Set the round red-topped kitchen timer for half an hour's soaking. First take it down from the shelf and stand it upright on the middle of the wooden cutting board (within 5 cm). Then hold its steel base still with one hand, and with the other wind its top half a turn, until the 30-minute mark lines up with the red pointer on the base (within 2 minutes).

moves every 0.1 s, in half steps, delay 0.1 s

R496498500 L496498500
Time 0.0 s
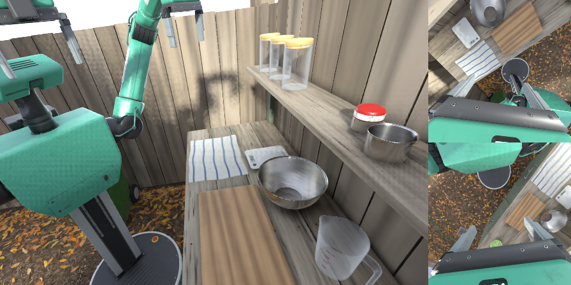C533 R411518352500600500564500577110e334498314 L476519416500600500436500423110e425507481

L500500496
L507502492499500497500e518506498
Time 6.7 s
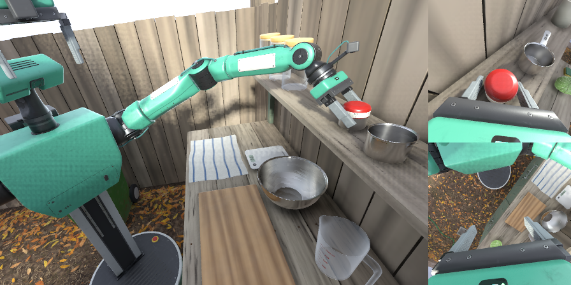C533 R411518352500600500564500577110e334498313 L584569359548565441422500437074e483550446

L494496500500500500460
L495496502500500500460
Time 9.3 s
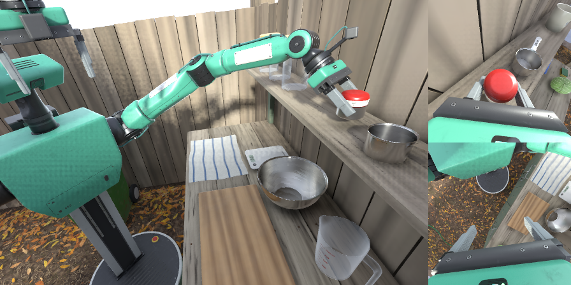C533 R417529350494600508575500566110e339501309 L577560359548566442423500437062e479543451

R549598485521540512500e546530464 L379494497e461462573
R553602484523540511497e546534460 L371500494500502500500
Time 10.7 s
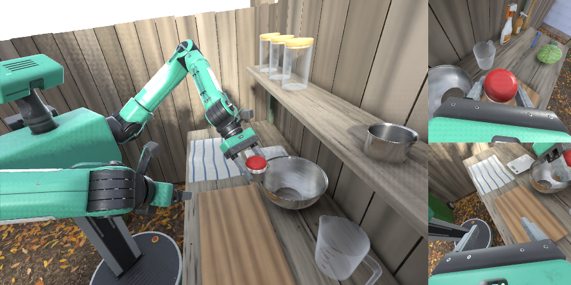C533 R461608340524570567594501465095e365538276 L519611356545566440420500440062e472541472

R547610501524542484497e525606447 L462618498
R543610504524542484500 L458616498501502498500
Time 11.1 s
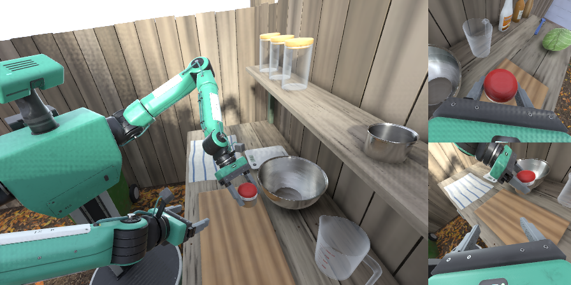C533 R471632341551554566579501438092e370563265 L511637356545566439419500441062e481560471

R526584506515534482500 L454586497e525532458
R519568505512528485500 L458568498e519518456
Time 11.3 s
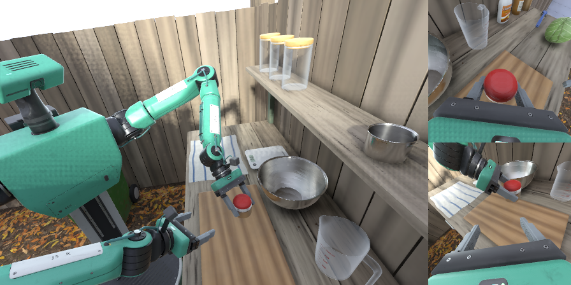C533 R475643342563547561569500428092e370579261 L507648355544566439419500441062e484564467

R513556505509522488500 L467552498500502500500e515512461
R509536504506514491500 L477536499e511508468
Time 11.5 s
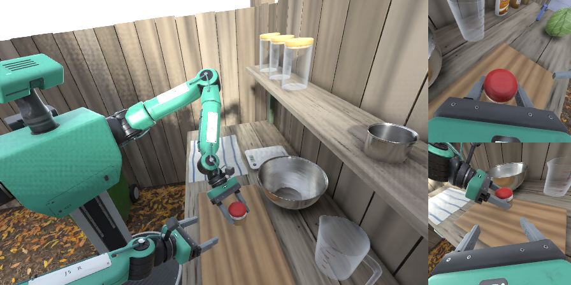C533 R477651343572540556561500421092e370591260 L502656355544566439419500442062e486565464

R506520502503508493500 L483520500e506502474
R502508501501504496500 L491508501e503500482
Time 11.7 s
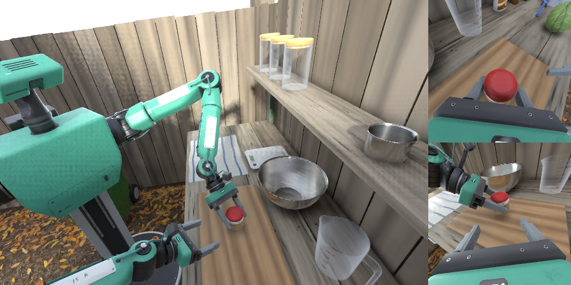C533 R478654343575539554559500419092e370597260 L501659355544566439419500442062e486566462

Le502500490
hold
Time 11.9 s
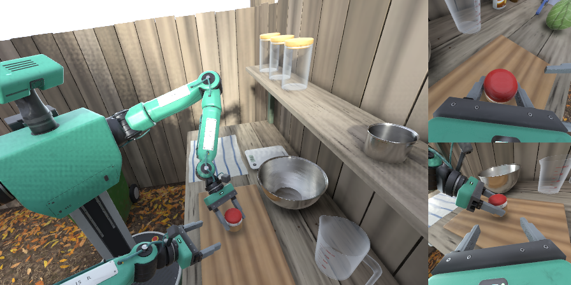C533 R478655343576538554558500419092e370598260 L500660355544566439419500442062e486566461

hold
hold
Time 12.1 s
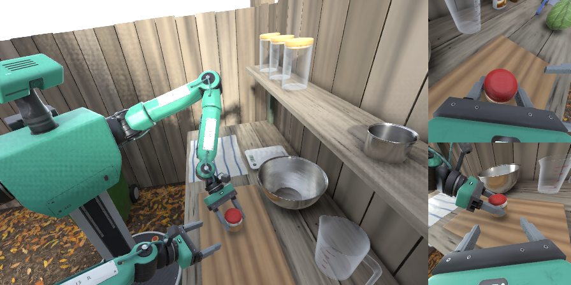C533 R478655343575538554558500419092e370598260 L501660355544566439419500442062e486566461

hold
R496496500
R493494502 L498498499
hold
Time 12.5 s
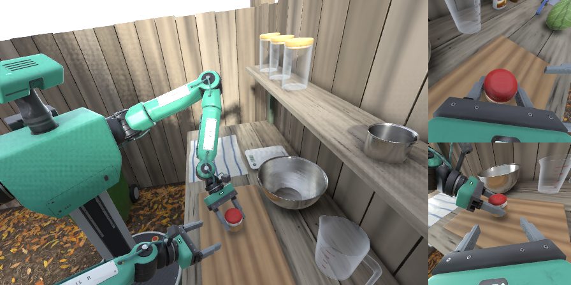C533 R478654343575538554558500419092e369598260 L501660354544566439419500442062e486566461

hold
hold
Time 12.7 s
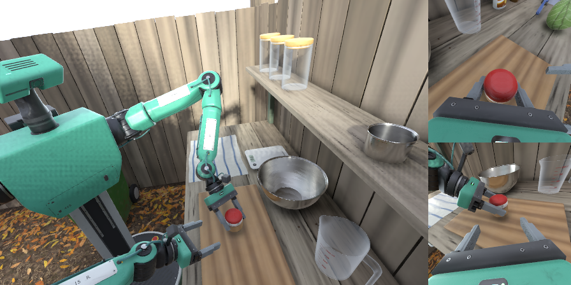C533 R478654343575538554558500419092e369598260 L501660354544566439419500442062e486566461

L497500501
L497504501e501498486
L497506501e502496484
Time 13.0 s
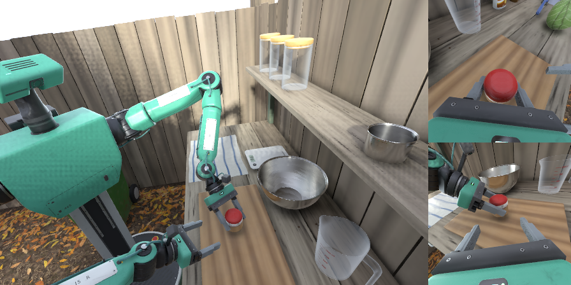C533 R478654343575538554558500419092e369598260 L501661355544566439419500442062e487566460

L496508499e503496482
L496510499e504500480
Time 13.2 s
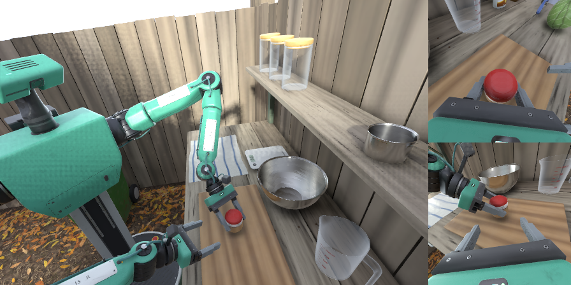C533 R478654343575538554558500419092e369598260 L501661354544566439419500442062e487565459

L497508501e503504486
L497508501e504506491
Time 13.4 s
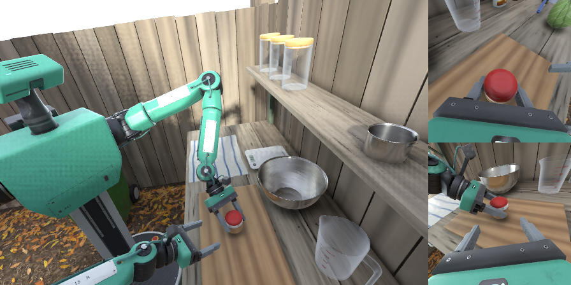C533 R478654343575538554558500419092e369598260 L501663354544566439419500442062e487565458

L497508501e503504486
L497508501e502500484
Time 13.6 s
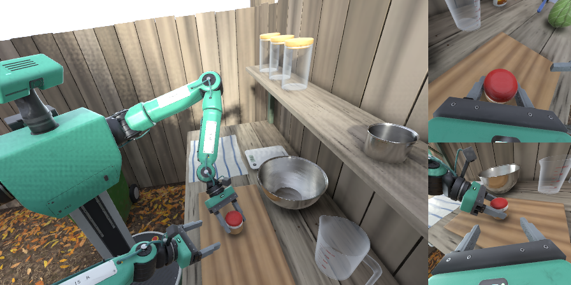C533 R478654343575538554558500419092e369598260 L501664354544566439419500442062e487566457

L498508499e503498482
L496508500e503502482
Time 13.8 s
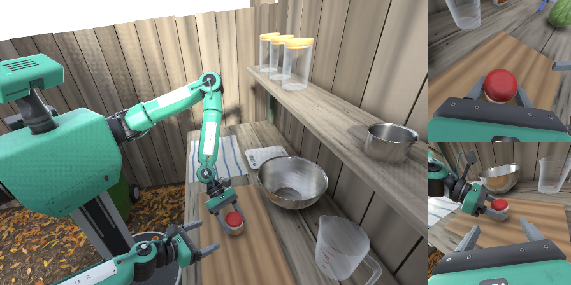C533 R478654343575538554558500419092e369598260 L501665354544566439419500442062e488566456

L496508500e503506486
L498496499e501502498
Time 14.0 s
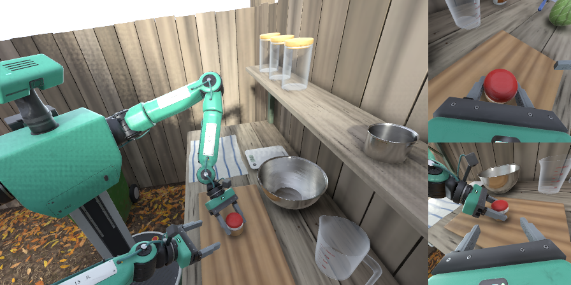C533 R478654343575538554558500419092e369598260 L501666354544565438419500442062e488566455

L497496501e500500500
Le500500496
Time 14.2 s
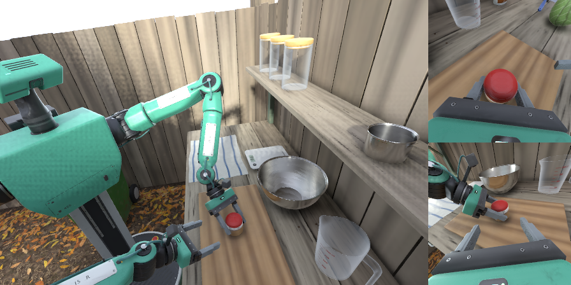C533 R478654343575538554558500419092e369598260 L501666354544566439419500442062e488566456

L496496500
hold
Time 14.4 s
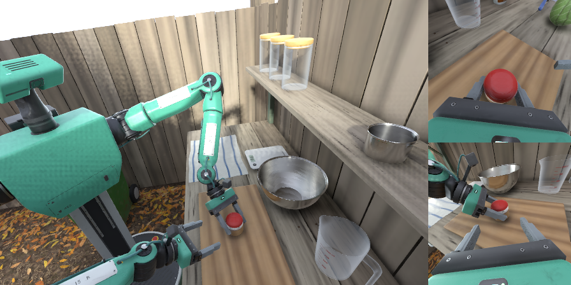C533 R478654343575538554558500419092e369598260 L501666354544566439419500442062e488566456

hold
hold
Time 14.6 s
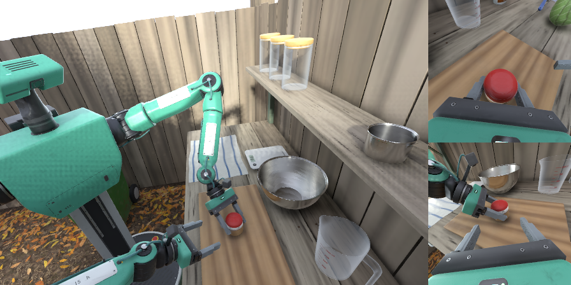C533 R478654343575538554558500419092e369598260 L501666354544566439419500442062e487566455

L496498500498500499514
hold
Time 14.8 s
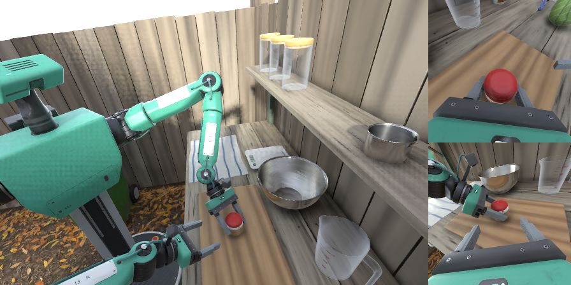C533 R478654343575538554558500419092e369598260 L501666354544565438419500442076e488566456

L497498501501500498500
hold
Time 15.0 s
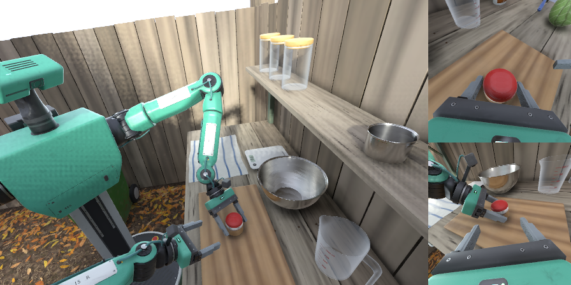C533 R478654343575538554558500419092e369598260 L501666354544565438419500442076e488566456

L498498499
hold
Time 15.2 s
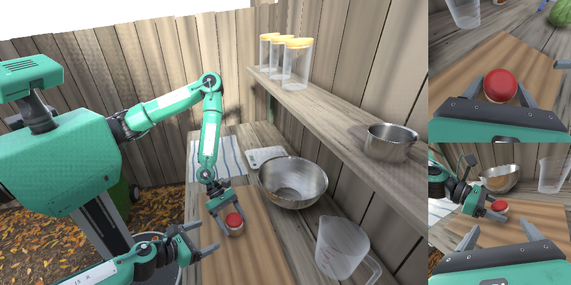C533 R478654343575538554558500419092e369598260 L501666354544565439419500442076e488566456

hold
L497496501501500503500
L497494501504500506500
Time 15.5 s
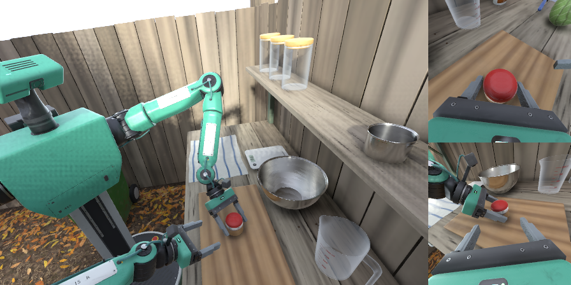C533 R478654343575538554558500419092e369598260 L501666355544566439419500442076e487566456

L496492499512500509500
L496490499517500511500
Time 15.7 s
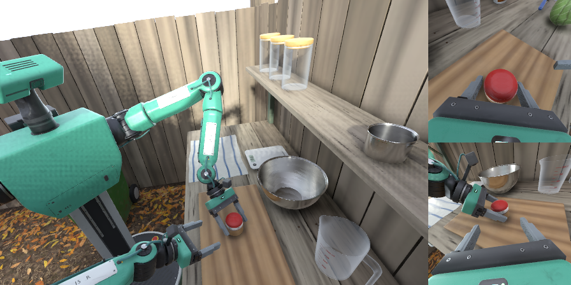C533 R478654343575538554558500419092e369598260 L501665355542568440419499442076e487562453

R499500502 L496484499524500516500e477416428
R505504504 L497480501527500519500e463402414
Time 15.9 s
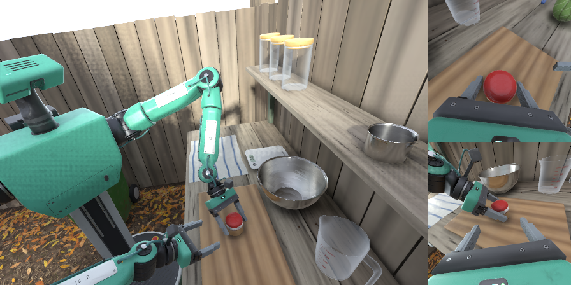C533 R478654343575538554558500419092e370598260 L501664355539574445419500442076e485553447

R508508507 L497480503528500517500e462418421
R510512508 L499486504525500514500e475452449
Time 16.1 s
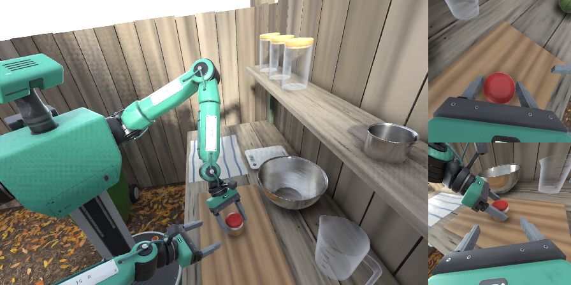C533 R479655344575538554558500419092e371599261 L501662355532583455418500442076e480544439

R512510509 L499488504522500515500e490480477
R515514512500500500496 L499490504521498517500e497496486
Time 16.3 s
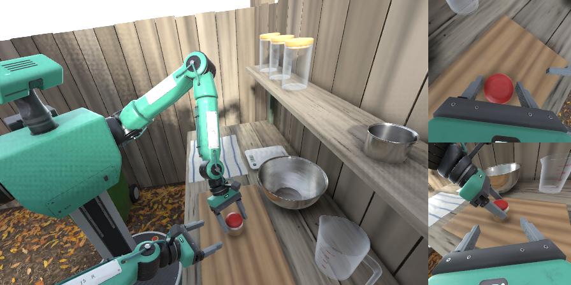C533 R480657345575538554558500419092e372600262 L501661355528588462418500442076e479542437

R523522518 L493492506527500519500e506510490
R530528522 L491498507532500521500e518530498
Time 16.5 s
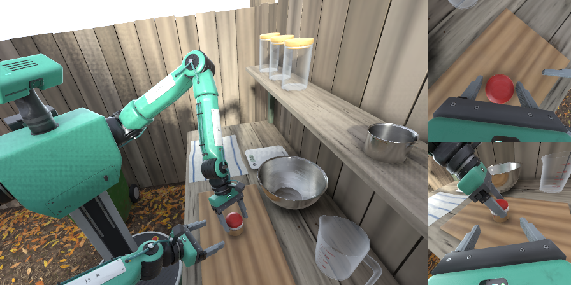C533 R482658346575538554558500419088e374603264 L501660355523592467419500442076e479542436

R535530525 L488498508532500523500e525548503
R542532529500502500495 L490498509532500523500e525552497
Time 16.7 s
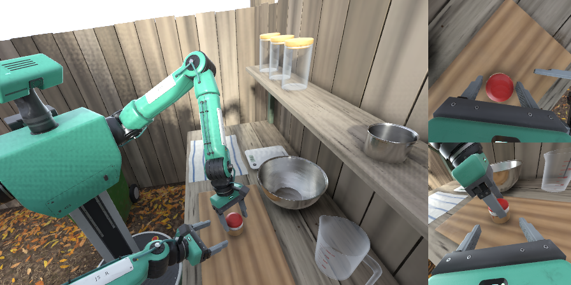C533 R487663349575538554558500419088e378606267 L500660356513597481419500442076e482546437

R541528531 L490496509527500519500e519540490
R538518528 L491496507522500515500e511524478
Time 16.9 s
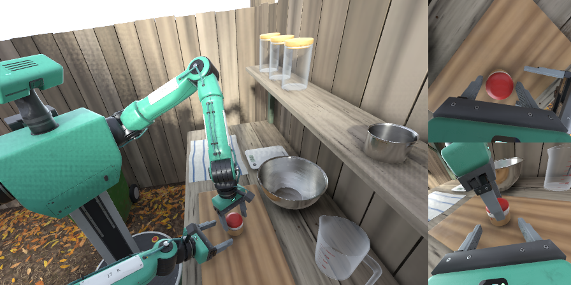C533 R491665352575538554558500418083e382609272 L499660357507599490419500442076e484550437

R533512526 L492496503515500510500
R530506522501500498497 L496496500509500506500
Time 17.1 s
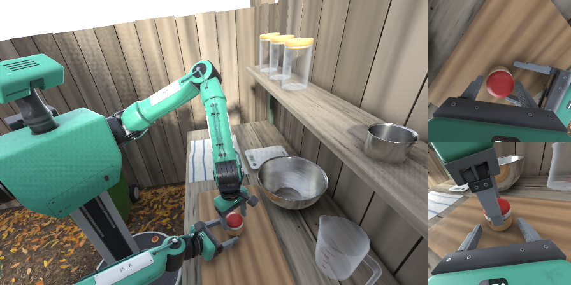C533 R496668356576538554558500418083e385611275 L498660357501600498419500442076e484551435

R523504518 L497496501505500504500
R515500512500500500460 L497498501502500501460
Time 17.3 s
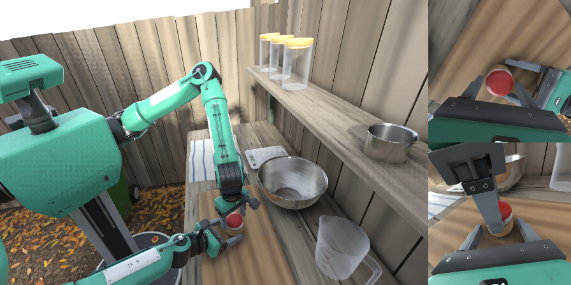C533 R498668357576537554558500418080e387613278 L498659357500600499419500442076e484552434

R506498507500500500460 L497498501500500500460
R500498500498500499490 L497498501500500500460
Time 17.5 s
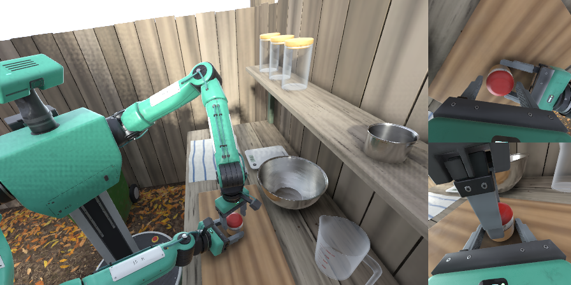C533 R500669359575537554558500419061e388612279 L499660358500600500419500442061e484552434

R498498499498500499490 L496496499500500500490
R498498499500500500490 L496496500500500500490
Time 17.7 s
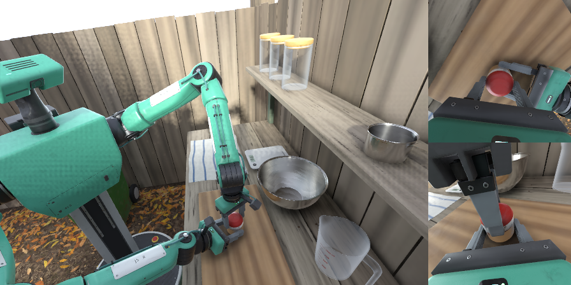C533 R500669359575538554558500419061e388612279 L499660358500600500419499442061e484552434

L496496500500500500490
hold
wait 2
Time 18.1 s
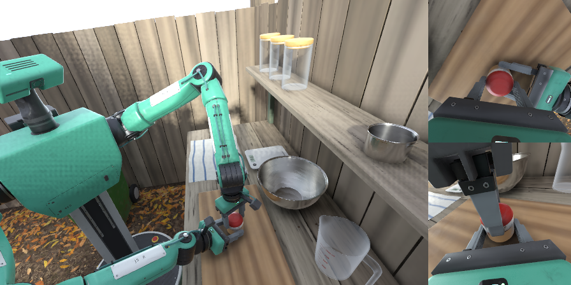C533 R500669359575538554558500419061e388612279 L499660358500600500419500442060e484552434

hold
L496496499500514500500
L496496499500530500500
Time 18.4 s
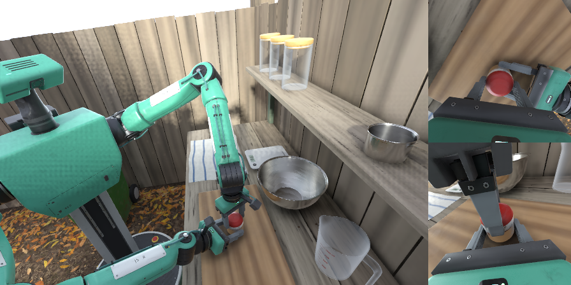C533 R500669359575538554558500419061e388612279 L499660358500600500417500445060e484552434

L496496500500552500500
L496496500500572500500
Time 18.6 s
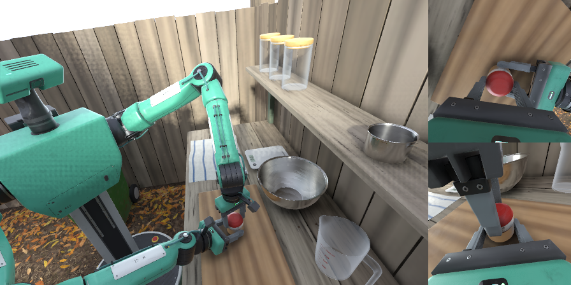C533 R500669358575538554558500419061e388612279 L499660358500600500406500467060e485553435

L496498500500590500500
L496496500500604500500
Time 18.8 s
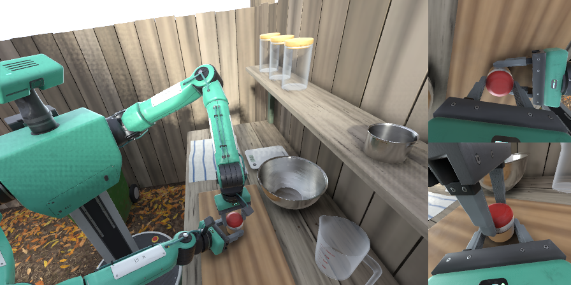C533 R500669359575538554558500419061e388612279 L499660358500600500400500501060e486555436

L496496500500610500500
L496498500499612502500
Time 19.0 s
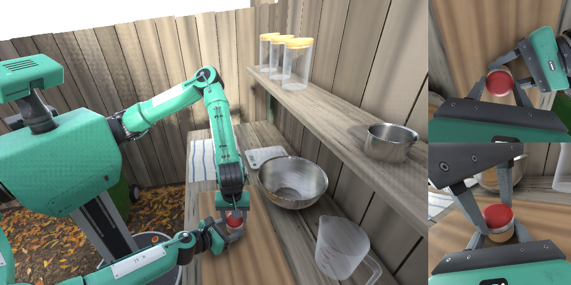C533 R500669359575538554558500419061e388612279 L499660358500600500405500531060e487558438

L496498500499612502500
L496496500499612502500
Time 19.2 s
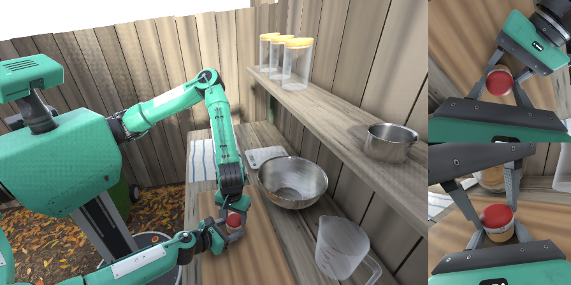C533 R500669359575538554558500419061e388612279 L499660358500600500432500573060e487560439

L496496500499612502500
L496496500499612502500
